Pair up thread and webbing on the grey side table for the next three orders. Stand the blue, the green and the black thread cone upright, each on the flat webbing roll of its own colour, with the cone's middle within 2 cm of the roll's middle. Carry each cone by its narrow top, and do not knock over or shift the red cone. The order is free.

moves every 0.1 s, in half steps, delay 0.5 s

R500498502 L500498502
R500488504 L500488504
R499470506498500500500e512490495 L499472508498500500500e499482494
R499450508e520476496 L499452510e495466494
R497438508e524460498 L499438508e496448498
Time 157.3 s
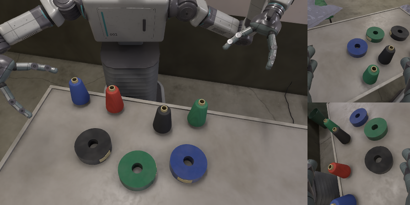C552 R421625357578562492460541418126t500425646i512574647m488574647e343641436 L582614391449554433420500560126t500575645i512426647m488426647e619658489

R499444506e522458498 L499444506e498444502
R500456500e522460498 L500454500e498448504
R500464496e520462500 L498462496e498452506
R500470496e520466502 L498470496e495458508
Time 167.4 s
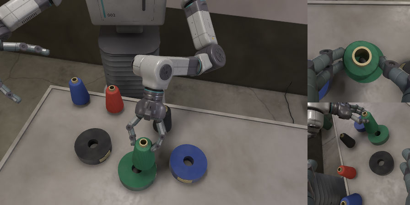C552 R421608357578562493460541418126t500425646i512574647m488574647e350626437 L498657331485579440403500524048t500536645i512472647m488471647e567651431

hold
hold
hold
L502500502t500492499i500505499m500506499
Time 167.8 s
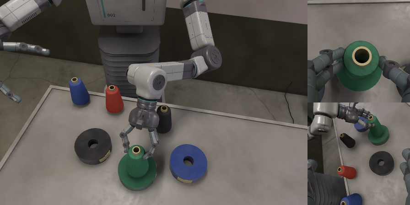C552 R421607357578562492460541418126t500425646i512574647m488574647e350626437 L494663328484579440404501527048t500536645i512472647m488471647e563652430

Lt500501500i500501500m500501500
Li500499500m500499500
Lt500502500i500499500m500499500
Lt500502500i500498500m500498500
Lt500503500i500497500m500497500
L502496502t500508500i500486500m500489500
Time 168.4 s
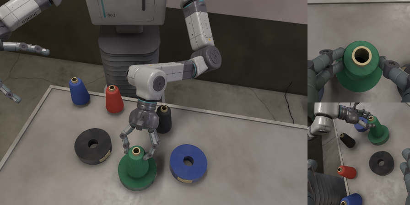C552 R421608357578562493460541418126t500425646i512574647m488574647e351626437 L494664328484578440404501527049t500537645i512472647m488470647e562653431

L502484504t500512500i500483500m500484500
L503464506t500516500i500480500m500481500
L509444517i500486500m500485500e509482491
L519436538t500506500e520484496
L533444561500498500500t500501500e533498511
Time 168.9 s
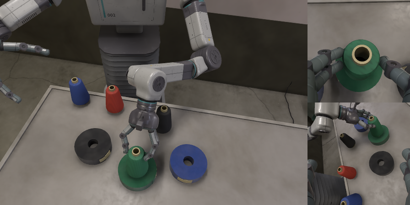C552 R421608357578562493460541418126t500425646i512574647m488574647e351626437 L494664328484579440404501527054t500540646i512470647m488469647e562653431

L541466586502496500500t500499500e544516530
L548488598502494500500e552526545
L550502601e556528553
L552510603502496500500e557528559
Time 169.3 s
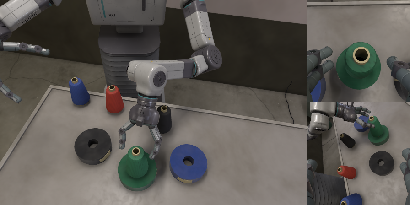C552 R421607357578562493460541418126t500425646i512574647m488574647e350626437 L494658329484579440404501527088t500555646i512450647m488450647e563651430

L552512603502494500500e557524565
L548514598e555518565
L546516594502496498500
L539522582502496498500
